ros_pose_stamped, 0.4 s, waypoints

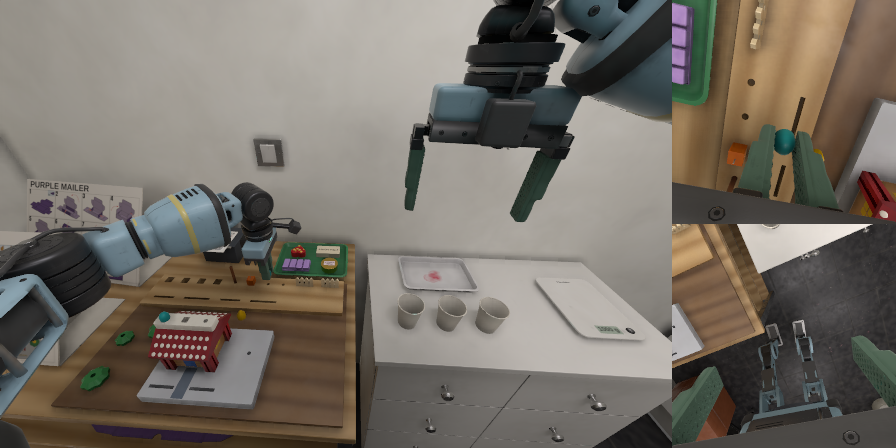R 426 -73 441, 0 0 -100, 0 -100 0, 110. L 574 296 119, 2 0 -100, -99 -16 -1, 17. Base. Camera 142 19 579, 82 18 -54, 21 -98 0
right_pose: {position: {x: 0.4260, y: -0.0726, z: 0.4408}, orientation: {x: -1.000, y: 0.001, z: 0.000, w: 0.001}}
right_gripper: {position: 0.1100}
left_pose: {position: {x: 0.5743, y: 0.2962, z: 0.1191}, orientation: {x: -0.760, y: 0.650, z: -0.007, w: 0.004}}
left_gripper: {position: 0.0166}
base: {forward: 0.0000, left: 0.0000, turn_left: 0.000}

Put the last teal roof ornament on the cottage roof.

right_pose: {position: {x: 0.4258, y: -0.0726, z: 0.4413}, orientation: {x: -1.000, y: 0.001, z: 0.000, w: 0.000}}
left_pose: {position: {x: 0.4425, y: 0.3304, z: 0.1755}, orientation: {x: -0.760, y: 0.650, z: -0.002, w: -0.003}}
left_gripper: {position: 0.0096}
base: {forward: -0.0001, left: 0.0001, turn_left: 0.000}
